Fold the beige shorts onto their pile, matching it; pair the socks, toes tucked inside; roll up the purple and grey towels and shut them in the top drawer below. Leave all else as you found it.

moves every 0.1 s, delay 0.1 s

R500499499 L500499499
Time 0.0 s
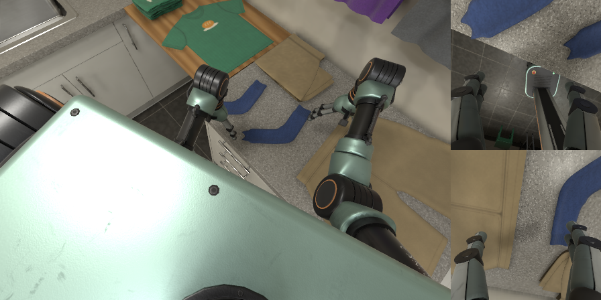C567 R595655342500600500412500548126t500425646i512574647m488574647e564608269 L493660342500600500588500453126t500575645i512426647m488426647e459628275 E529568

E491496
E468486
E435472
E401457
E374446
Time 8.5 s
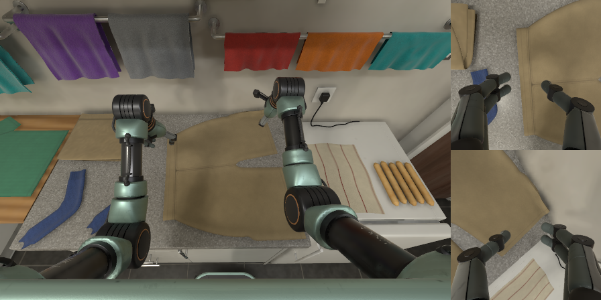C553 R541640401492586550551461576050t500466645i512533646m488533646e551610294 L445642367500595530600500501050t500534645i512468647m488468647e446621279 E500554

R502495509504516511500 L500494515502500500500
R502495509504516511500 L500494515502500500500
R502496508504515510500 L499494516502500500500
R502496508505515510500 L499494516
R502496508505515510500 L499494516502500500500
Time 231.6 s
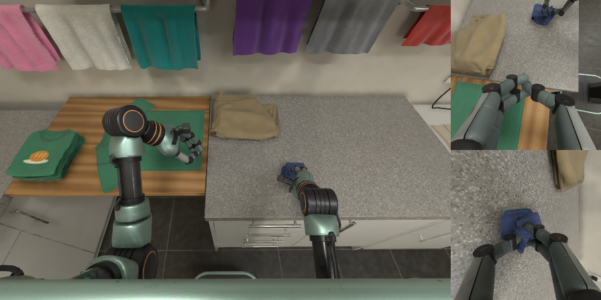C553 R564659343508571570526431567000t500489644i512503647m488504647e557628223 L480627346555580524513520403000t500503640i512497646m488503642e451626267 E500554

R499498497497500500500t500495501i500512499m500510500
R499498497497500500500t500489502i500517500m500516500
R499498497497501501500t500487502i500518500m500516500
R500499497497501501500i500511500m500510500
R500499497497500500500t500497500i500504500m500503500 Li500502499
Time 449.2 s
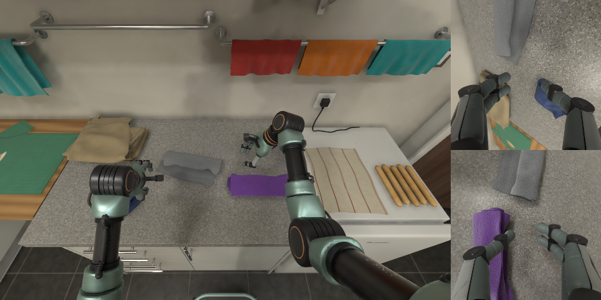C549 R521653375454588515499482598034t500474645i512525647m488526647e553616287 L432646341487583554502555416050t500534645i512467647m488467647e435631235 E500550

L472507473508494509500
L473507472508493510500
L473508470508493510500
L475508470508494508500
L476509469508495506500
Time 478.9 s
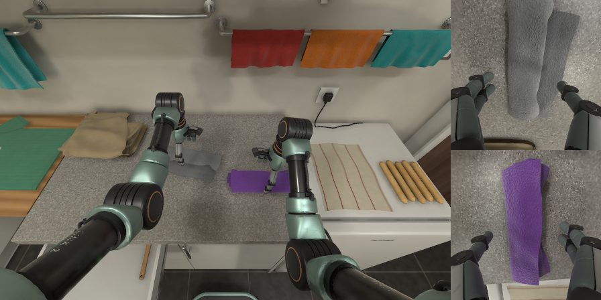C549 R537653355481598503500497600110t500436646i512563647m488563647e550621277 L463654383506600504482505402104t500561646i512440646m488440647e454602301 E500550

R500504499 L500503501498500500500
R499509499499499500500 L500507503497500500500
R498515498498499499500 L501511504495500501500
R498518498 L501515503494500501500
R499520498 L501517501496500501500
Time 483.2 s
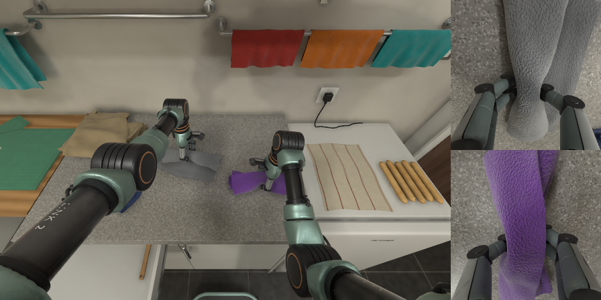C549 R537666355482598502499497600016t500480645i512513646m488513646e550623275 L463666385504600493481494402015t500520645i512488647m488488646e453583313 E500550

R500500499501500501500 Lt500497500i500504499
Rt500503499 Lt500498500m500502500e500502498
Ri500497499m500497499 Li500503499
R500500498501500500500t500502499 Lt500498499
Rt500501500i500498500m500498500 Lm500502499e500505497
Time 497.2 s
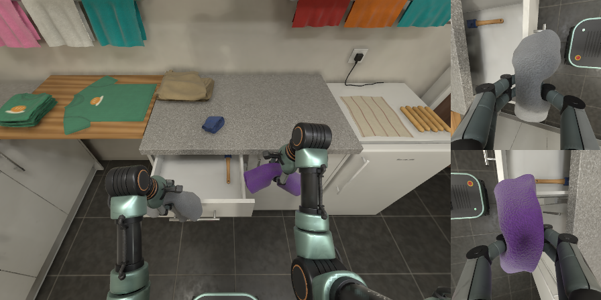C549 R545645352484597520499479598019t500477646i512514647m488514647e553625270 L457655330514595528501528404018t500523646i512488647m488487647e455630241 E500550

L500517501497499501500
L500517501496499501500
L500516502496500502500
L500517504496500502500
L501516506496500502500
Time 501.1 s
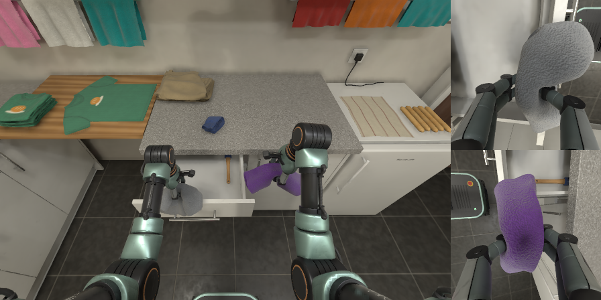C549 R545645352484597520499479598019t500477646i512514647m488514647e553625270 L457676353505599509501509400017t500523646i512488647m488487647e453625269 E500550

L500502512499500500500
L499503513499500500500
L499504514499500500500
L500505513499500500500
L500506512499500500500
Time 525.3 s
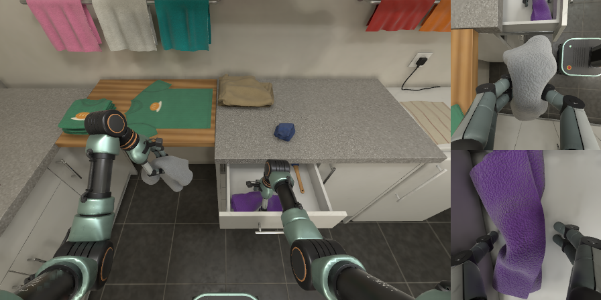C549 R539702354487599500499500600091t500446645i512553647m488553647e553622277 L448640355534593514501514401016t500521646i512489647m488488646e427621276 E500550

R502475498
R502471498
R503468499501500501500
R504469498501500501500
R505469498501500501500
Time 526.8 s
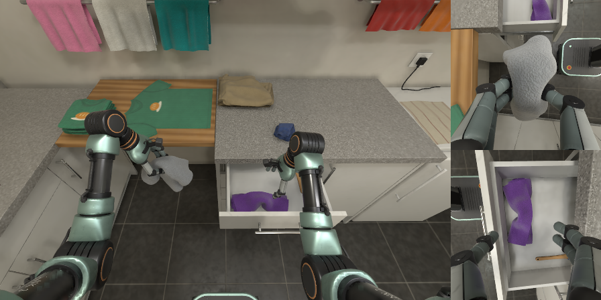C549 R547659351480598509499491600091t500446645i512553647m488553647e559626270 L448640355534593514501514401016t500521646i512489647m488488646e427621276 E500550

hold
hold
hold
R500494500501500502500 L505494499501500498500
R501487502501499504500 L511488500501500496500
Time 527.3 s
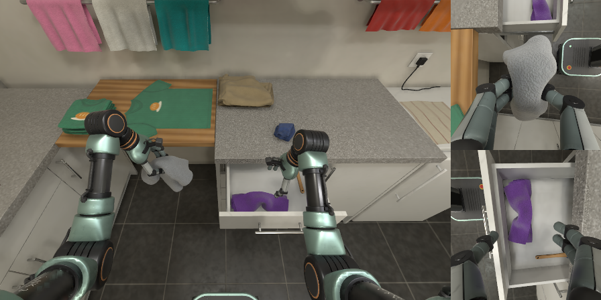C549 R547658351479597508499491600091t500446645i512553647m488553647e561625271 L448640355534593514501514401016t500521646i512489647m488488646e427621276 E500550

R502482504502499507500 L518483501502501494500
R503479507503499509500 L523481503502501493500
R502477508503499510500 L527482504502501493500
R502477508502499509500 L528483504502500493500
R501479508502499509500 L528486504501501493500
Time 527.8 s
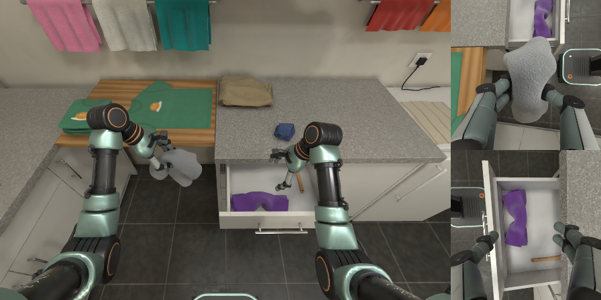C549 R547648355466593512499487599091t500446645i512553647m488553647e569623275 L459632357544588516502517402016t500521646i512489647m488488646e433620279 E500550

R500479509502499510500 L527488504501501494500
R498480509502498510500 L528490505501501494500
R498481509502498510500 L529491506500501495500
R497482510502499510500 L530492507499502495500
R497483510501499509500 L529493506500502496500
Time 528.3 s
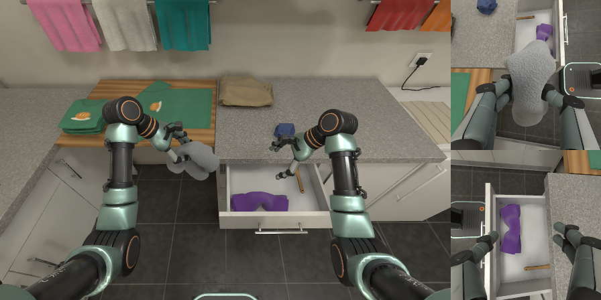C549 R546637360450586513499484599091t500446645i512553647m488553647e577620280 L474627361553583516502518402016t500521646i512489647m488488646e445618283 E500550

R496487507501499507500 L524495505500501497500
R497490505501499505500 L517497503500500497500
L508498501
hold
R499498499
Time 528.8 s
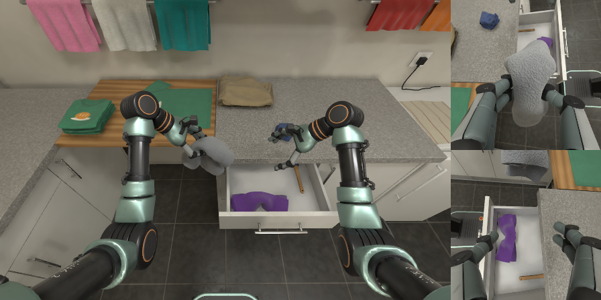C549 R545633363442581513499483599091t500446645i512553647m488553647e579618282 L483625363557581515501517401016t500521646i512489647m488488646e450617285 E500550

hold
hold
hold
hold
B500499500
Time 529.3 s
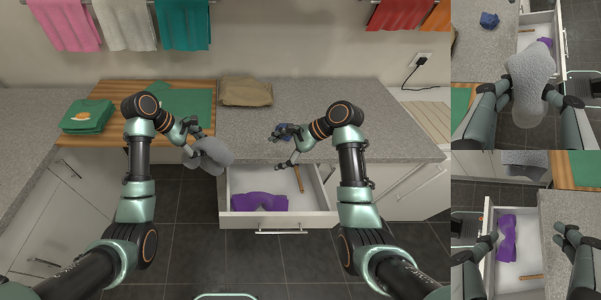C549 R545633364442581513499483599091t500446645i512553647m488553647e579618283 L483625363557580515501517402016t500521646i512489647m488488646e450617285 E500550

B502495500
B504489500
R501500499 B506482500
L503499500 B508476500
B510470500
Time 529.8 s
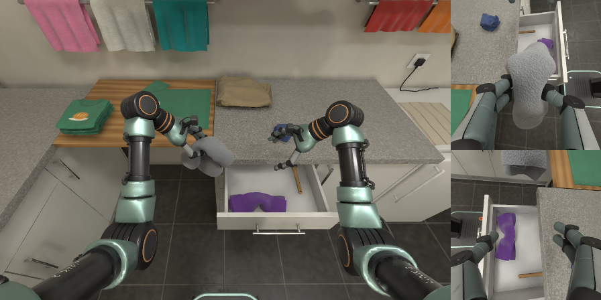C549 R545632364443581513499483598091t500446645i512553647m488553647e581618283 L484625363558580515501517402016t500521646i512489647m488488646e453617286 E500550

B513464500
B514459501
B516453501
B518448501
B519444500
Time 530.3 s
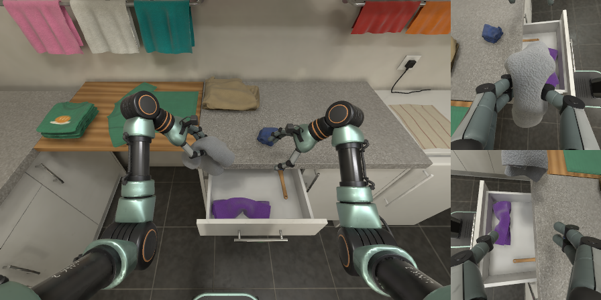C549 R545633364443581513499483598091t500446645i512553647m488553647e583618284 L484625363558580515501517402016t500521646i512489647m488488646e454617286 E500550

B520441500
B522436500
B523433501
B524430501
B524430501
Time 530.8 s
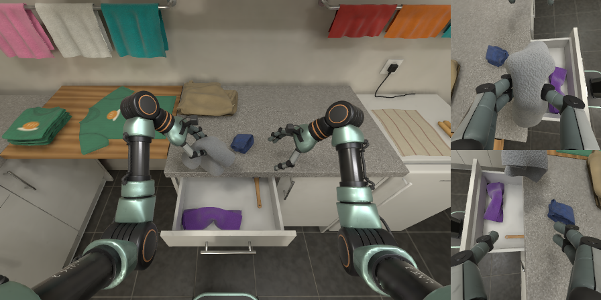C549 R545633364443581513499483598091t500446645i512553647m488553647e583618284 L483625363558580515501517402016t500521646i512489647m488488646e455617286 E500550

B524429500
B524429500
B524429500
B525428501
B525429501
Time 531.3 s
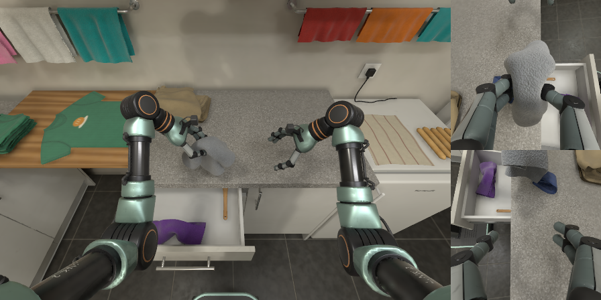C549 R545633364442581513499483598091t500446645i512553647m488553647e583618284 L483625363558580515501517402016t500521646i512489647m488488646e455617286 E500550

B524433501
B523434500
B521438500
B520440500
B519445501
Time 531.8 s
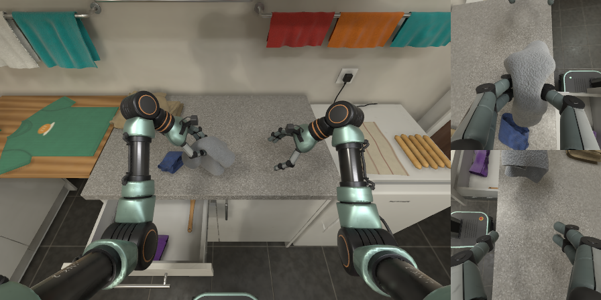C549 R545633363442581513499483599091t500446645i512553647m488553647e581618283 L483625363557581515501517402016t500521646i512489647m488488646e453617285 E500550

B517449501
B516455500
B514460500
B512465500
B510470501
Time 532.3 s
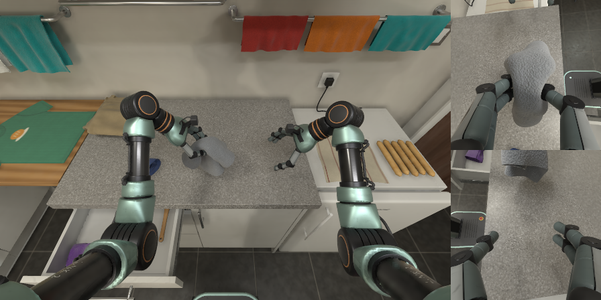C549 R545633363442581513499483599091t500446645i512553647m488553647e580618283 L483625363557581515501517402016t500521646i512489647m488488646e452617285 E500550

B508477500
B506483500
B503490500
hold
hold
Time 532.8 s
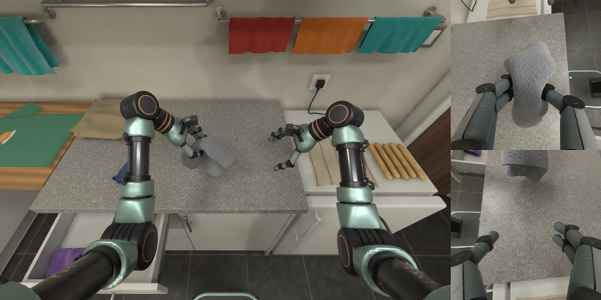C549 R544633363442580513499483599091t500446645i512553647m488553647e578618282 L483625363557581515501517401016t500521646i512489647m488488646e449617284 E500550

hold
hold
hold
hold
hold
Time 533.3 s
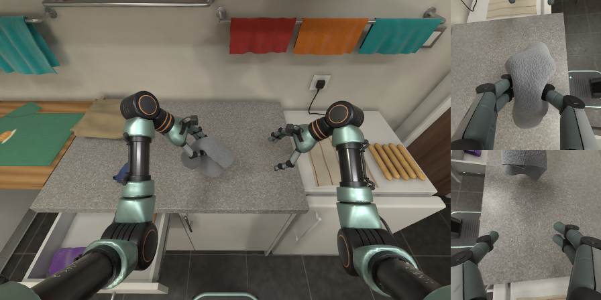C549 R545633364442581513499483599091t500446645i512553647m488553647e579618283 L483625363557580515501517402016t500521646i512489647m488488646e450617285 E500550

hold
hold
hold
hold
hold
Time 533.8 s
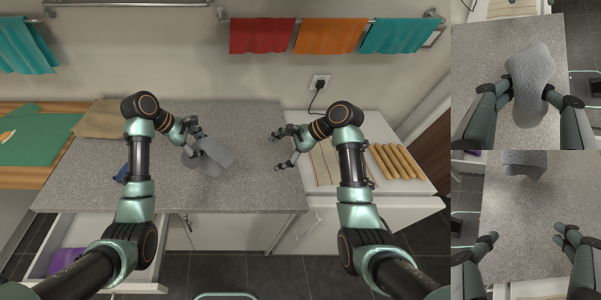C549 R545633364442581513499483598091t500446645i512553647m488553647e579618283 L483625363557580515501517402016t500521646i512489647m488488646e451617285 E500550

hold
hold
hold
hold
hold
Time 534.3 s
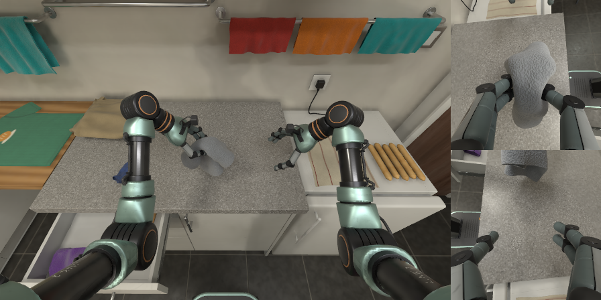C549 R545633364442581513499483599091t500446645i512553647m488553647e579618283 L483625363557580515501517402016t500521646i512489647m488488646e450617285 E500550

hold
hold
hold
hold
hold
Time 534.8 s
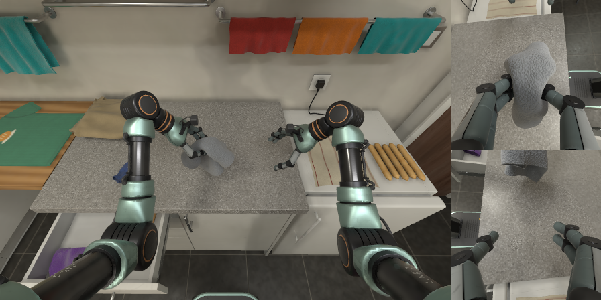C549 R545633364442581513499483599091t500446645i512553647m488553647e579618283 L483625363557580515501517402016t500521646i512489647m488488646e450617285 E500550

hold
hold
hold
hold
hold
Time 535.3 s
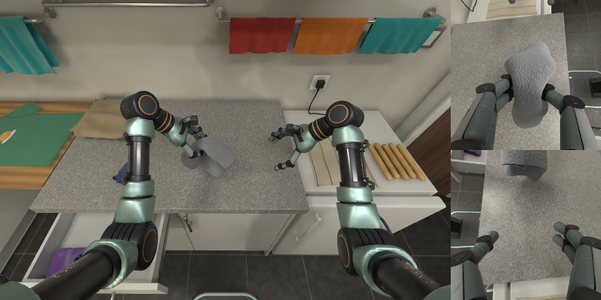C549 R545633364442581513499483598091t500446645i512553647m488553647e579618283 L483625363557580515501517402016t500521646i512489647m488488646e450617285 E500550

hold
hold
hold
hold
hold
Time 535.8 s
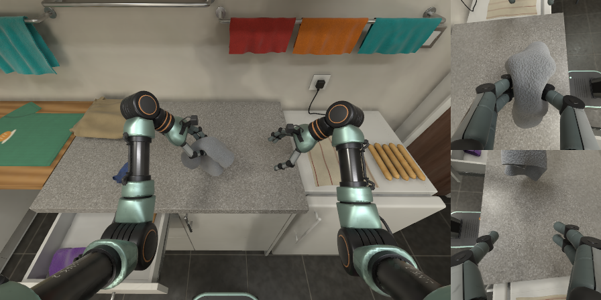C549 R545633364442581513499483598091t500446645i512553647m488553647e579618283 L483625363557580515501517402016t500521646i512489647m488488646e450617285 E500550

hold
hold
hold
hold
hold
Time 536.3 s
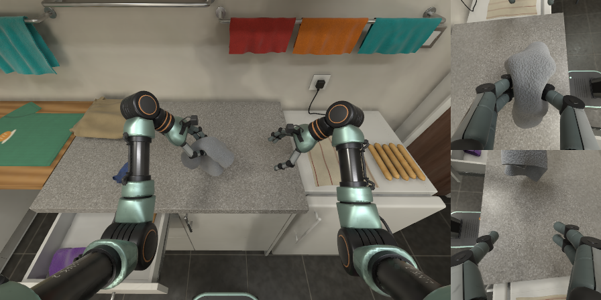C549 R545633364442581513499483598091t500446645i512553647m488553647e579618283 L483625363557580515501517402016t500521646i512489647m488488646e450617285 E500550

hold
hold
hold
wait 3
R498499499 L498500498500500502500
R496500499 L495502497500499504500
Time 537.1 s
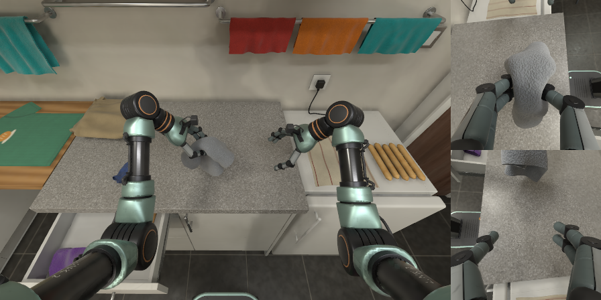C549 R545633364442581513499483598091t500446645i512553647m488553647e579618283 L483625363557581515501517401016t500521646i512489647m488488646e451617285 E500550

R494500499 L493504495500499505500
R493501499 L492507495501498506500
R491501499500501500500 L492509496501498506500
R490501499 L492510496501498507500
R490501499 L492511497501498508500
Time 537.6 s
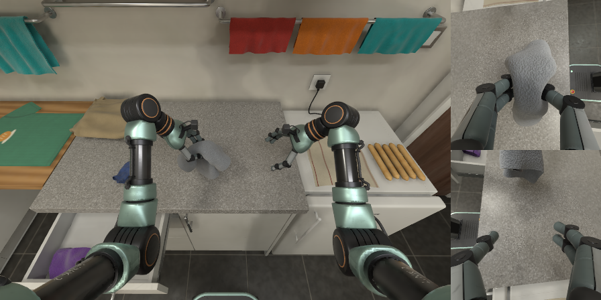C549 R541634364442581514500483599091t500446645i512553647m488553647e575619283 L479629361549586517502518402016t500521646i512489647m488488646e453619282 E500550

R490502499 L492513499500498509500
R489503498 L493516500499499510500
R488503499 L493516500498500510500
R487503499 L493517500497500509500
R487503499 L492517501497500509500
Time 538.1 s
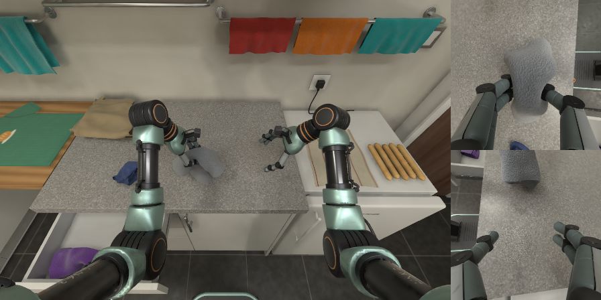C549 R535636364442581514500483599091t500446645i512553647m488553647e569620282 L475638361532593515501516401016t500521646i512489647m488488646e457619281 E500550

R488503499 L491516501498500507500
R488503499 L490514501499499506500
R487503499 L487513501500499504500
R488503499 L485512502500500503500
R488503500 L484511502500500503500
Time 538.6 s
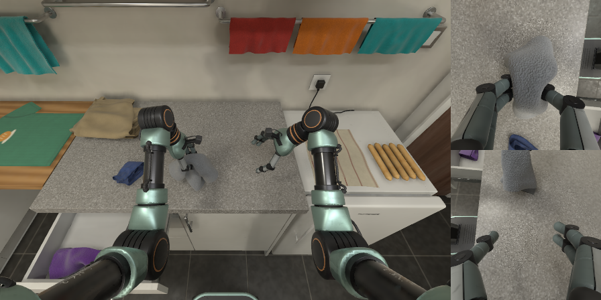C549 R529638364442581514500483599091t500446645i512553647m488553647e563620282 L470646362523596513500514401016t500521646i512489647m488488646e455619281 E500550

R489503500 L484510503501499503500
R488502500 L484510503501499503500
R488502500 L483510503
R488502500 L484508504500500502500
R488502501 L484508504
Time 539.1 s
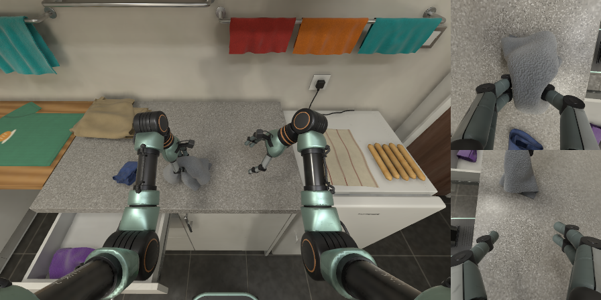C549 R523640364442581514500483599091t500446645i512553647m488553647e557620281 L460652365518597514500514401016t500521646i512489647m488488646e450620281 E500550

R491501501 L487506503
R494500500 L491504502500500501500
R497500499 L496501501
L499500499
hold
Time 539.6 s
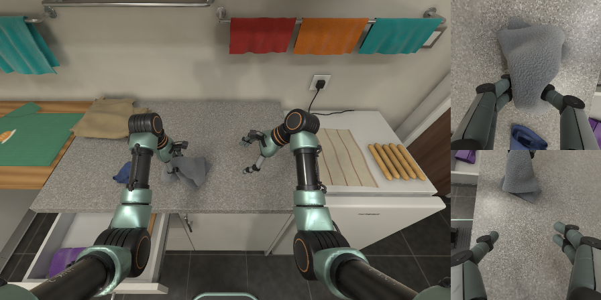C549 R520640365443581514500483599091t500446645i512553647m488553647e555620281 L456655366517598513500514401016t500521646i512489647m488488646e447619282 E500550

hold
hold
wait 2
R499499499
hold
hold
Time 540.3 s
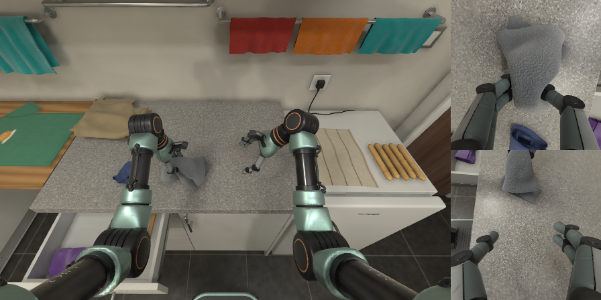C549 R519640365442581514500483599091t500446645i512553647m488553647e555620281 L456655366517598513500514401016t500521646i512489647m488488646e447619281 E500550

hold
R495500499t500508500i500492500m500492500 L500498499500500498500
R489502499500500501500t500512500i500488500m500488500 L500498499500500497500
R482504499500499503500i500488500m500488500 L499499499500500496500
R477506500499499504500t500507500i500488500m500488500 L499499499500501494500
R475507501498497506500t500504500i500488500m500488500 L500499499500501493500
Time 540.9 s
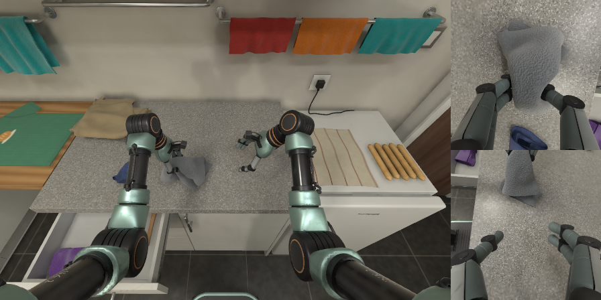C549 R514642365440579513499483599068t500456645i512542647m488542647e550619281 L456654366522597513500513401016t500521646i512489647m488488646e444620282 E500550

R476507501497496508500t500504500i500495500m500494500 L500499499500501494500
R477508501496495509500t500509500i500495500m500495500 L500499499500501494500
R477508500495495509500t500504500 L500498499501501494500
R476507501495495508500t500513498i500488498m500488498 L500498499501501494500
R476507501495495507500t500504500i500498500m500498500 L499499498500501494500
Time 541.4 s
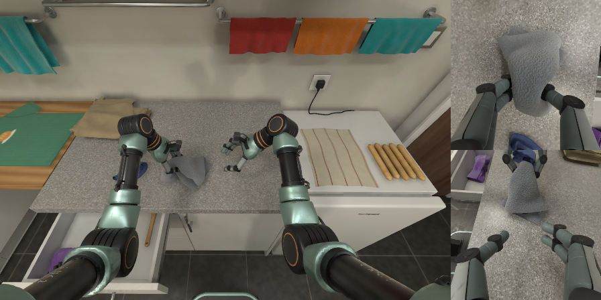C549 R501646365429570502493490599050t500464645i512532647m488532647e548616286 L457654366533594513500514401016t500521646i512489647m488488646e439620281 E500550

R477507501495495506500t500511498i500492498m500492498 L499499498500500495500
R476508501494495505500t500498501i500504501m500504501 L500499499500500496500
R476508501494496505500 L500499499500501496500
R476508501495497505500 L500498499500501495500
R477509501496497503500i500502500m500502500 L500498499500501495500
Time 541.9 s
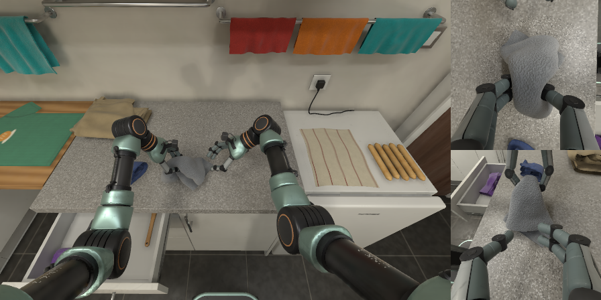C549 R486651366422561488485501599044t500469645i512530647m488530647e545608295 L456654366542590513500514401016t500521646i512489647m488488646e435619281 E500550

R478510501496497501500 L500499499500501495500
R481514499 L500499499500501495500
R486517499500501501500 L500499499500500495500
R492516498 L500499499500500496500
R497512498501502501500
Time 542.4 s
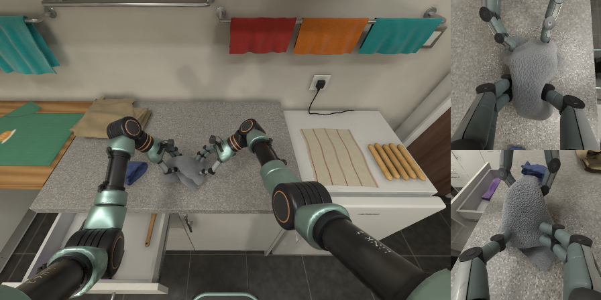C549 R478659367421559484483504598045t500468645i512531646m488531647e543598302 L456654366549586512500514401016t500521646i512489647m488488646e432619280 E500550

hold
R501501498501501500500
hold
R501499497
hold
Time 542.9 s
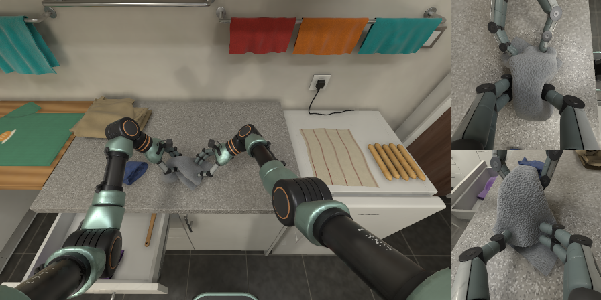C549 R477661367421559486484503599045t500468645i512531646m488531647e542599302 L456654366550586512500514401016t500521646i512489647m488488646e431619281 E500550

hold
hold
R501497497
R502497497 L502498499
hold
hold
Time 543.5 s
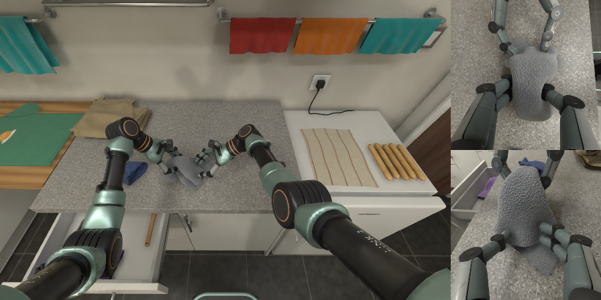C549 R477661367421559486484502599045t500468645i512531646m488531647e543600302 L457654366550586512500514401016t500521646i512489647m488488646e432619281 E500550

hold
R501500498
R501501498
R501503498501500499500
R501504498
R500504497501501499500
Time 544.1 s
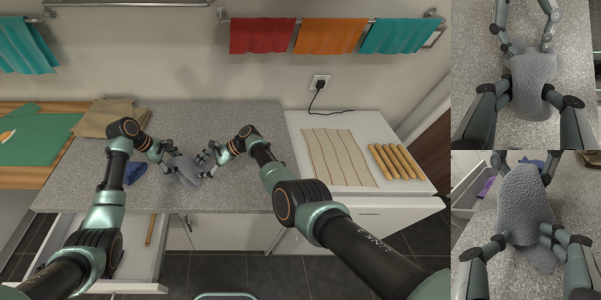C549 R478662367421560486484502599045t500468645i512531646m488531647e543599302 L457654366550586512500514401016t500521646i512489647m488488646e432619281 E500550

R501504498500501499500
R501504497500500499500
R501502498500500499500 Lm500501500
R501503497
R502502497500500499500t500501500
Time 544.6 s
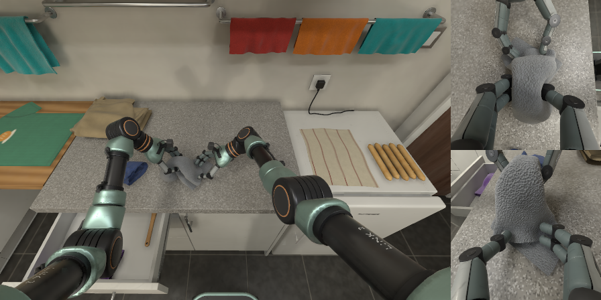C549 R477664367422561487485502599045t500468645i512531646m488530646e542597304 L457654366550586512500514401015t500521646i512489647m488489646e432619281 E500550

Rm500501501
hold
hold
R503500497500501500500
R506499497500502501500m500502501 L501498499500500499500
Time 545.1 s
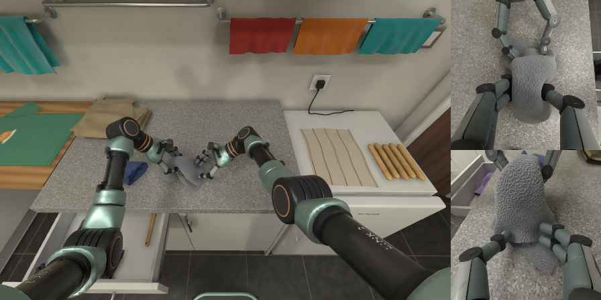C549 R477664367422561487485501599045t500468645i512531646m488530647e542599303 L457654366550586512500514401015t500521646i512489647m488489646e432619281 E500550

R509500496501503502500 L502497499
R512500496502503502500 L503496499
R514501497503504502500 L505496499500500499500
R516501497503504502500 L506496499
R516500497502503499500 L508497499501500499500
